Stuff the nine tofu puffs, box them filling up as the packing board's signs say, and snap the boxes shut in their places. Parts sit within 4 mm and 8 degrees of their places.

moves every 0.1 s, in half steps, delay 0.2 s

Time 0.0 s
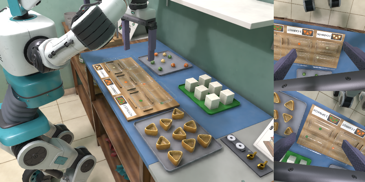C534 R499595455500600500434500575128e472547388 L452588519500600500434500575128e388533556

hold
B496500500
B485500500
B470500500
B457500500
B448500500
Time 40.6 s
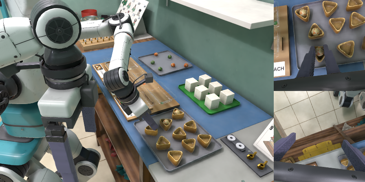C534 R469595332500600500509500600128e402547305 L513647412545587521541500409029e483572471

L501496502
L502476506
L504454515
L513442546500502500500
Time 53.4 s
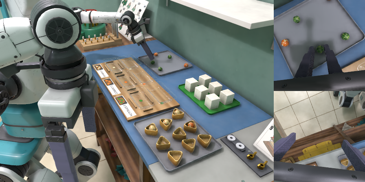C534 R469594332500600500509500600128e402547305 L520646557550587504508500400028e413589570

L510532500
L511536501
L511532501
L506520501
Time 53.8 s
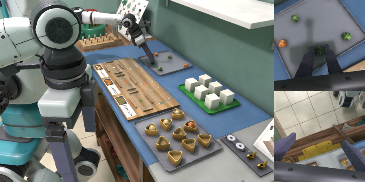C534 R469594332500600500509500600128e402547305 L522652557550587504508500400028e415589570

L503506500
hold
hold
L500500500500500500497
hold
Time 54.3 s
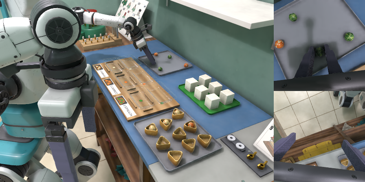C534 R469594332500600500509500600128e402547305 L523653557550587504508500400028e416588570

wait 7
L500500500500500500497
hold
hold
hold
hold
hold
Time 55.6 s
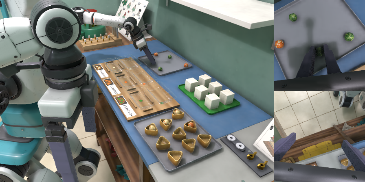C534 R469595332500600500509500600128e402547305 L523654557550587504508500400023e416588570

L501476494
L501450484
L503426465500504500500
L506416442500506500500
L509436413500506500500
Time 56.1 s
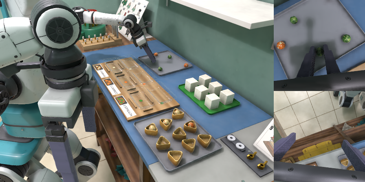C534 R469594332500600500509500600128e402547305 L523644553550587503507500400022e417588569

L510464389500506500500
L512486377500506500500e562472485
Re497498500 L510496376500508500500e569464482
L510500376500508500500e576464474
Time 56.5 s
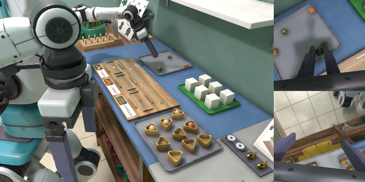C534 R469594332500600500509500600128e402546305 L525634534550587501503500400022e427583568

L510500376500508500500e580464466
L511502373498508501500e584462458
L511498373497508500500e585464447
L511500373499510498500
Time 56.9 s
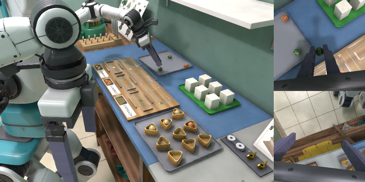C534 R469595332500600500509500600128e402547305 L528634503550587499497501400022e445575561

L510500376500510500500
L510500376498510501500
L511500373497508500500e574476415
L511500373499508498500e568476408
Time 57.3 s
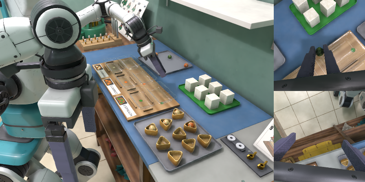C534 R469594332500600500509500600128e402547305 L530634479549587496491501400022e464569545

L512498375500510500500e561484402
L510500376500510500500e553492401
L510500376499508498500e545494397
L509498374499508498500e537498394
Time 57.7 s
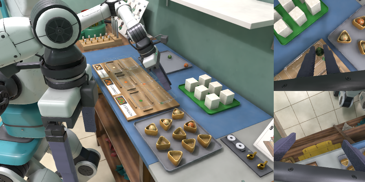C534 R469594332500600500509500600128e402546305 L533634451549587493484501401022e478565523

L509500374497508500500e528502392
L510504376497508500500
L513506376499508498500
L511518380499508498500
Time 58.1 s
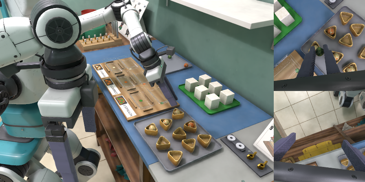C534 R469594332500600500509500600128e402546305 L535634420548587489478500402022e484565499

L510528391499506498500
L508526418499506498500
L506520445
L505512474
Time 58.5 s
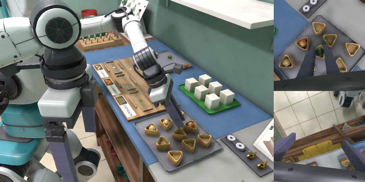C534 R469595332500600500509500600128e402546305 L537639396547587487474500404022e485571477

hold
hold
hold
hold
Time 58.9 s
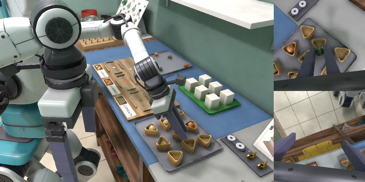C534 R469594332500600500509500600128e402547305 L537641393548587487473500404022e484573474

L522508496
L541518491
L535528490
L522528493
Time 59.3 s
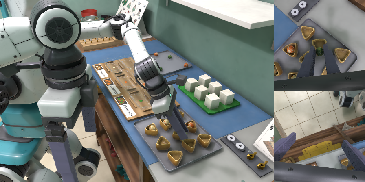C534 R469594332500600500509500600128e402547305 L542643392548587486473500404022e484575471

L510516497
L503506500
hold
hold
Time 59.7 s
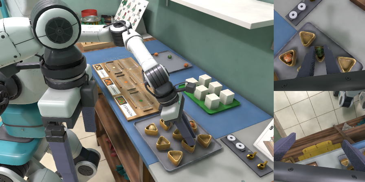C534 R469595332500600500509500600128e402547305 L545647391548587486473500404022e484578469

L500500500500500500506
hold
hold
hold
L500496500
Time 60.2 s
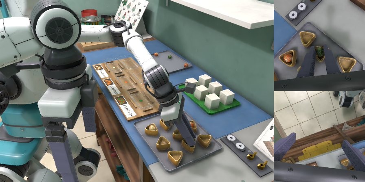C534 R469594332500600500509500600128e402547305 L545647391548587486473500404028e484578469

L501474504
L501452517
L501442550
L502446584499500498500
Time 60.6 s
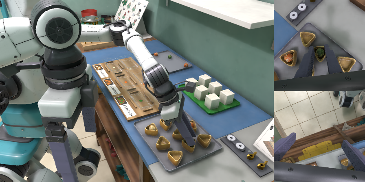C534 R469595332500600500509500600128e402547305 L545643392548587486473500404028e484575471

L503466612
L502490624502500499500e501480623
L503502629502500499500e491486623
L502502630e481492623
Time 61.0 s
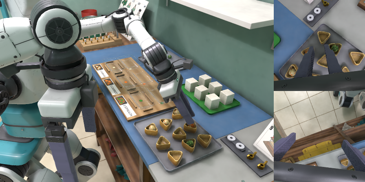C534 R469595332500600500509500600128e402547305 L545634415550586486473500404028e486569495

L502502630499500498500e473500619
L504502630e463504616
L503500629
L502502630502500499500
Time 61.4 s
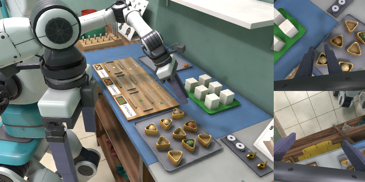C534 R469594332500600500509500600128e402547305 L546634444551585485473499404028e479568521

L500502628
L503500629500498497500
L503500629e431514581
L502502627499500498500e430512569
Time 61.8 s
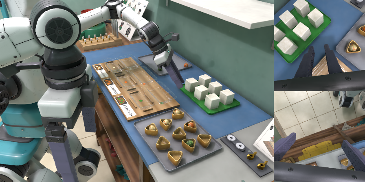C534 R469594332500600500509500600128e402547305 L546634469552584485473500404028e467572543

L502500627
L503500629500500497500
L503500629
L502500630
